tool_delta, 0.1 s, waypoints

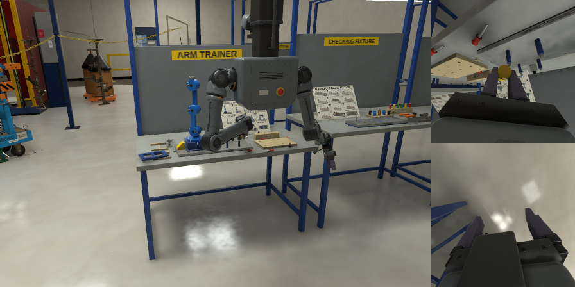R 807 814 1912, 21 93 -29, -12 -27 -96, 94. L 171 577 1934, 7 70 71, -92 -23 32, 25. Base. Camera 1456, 0 31 95, 100 2 0

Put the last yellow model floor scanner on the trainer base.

R500500500500500499500 L485536517509500539475 B500500500
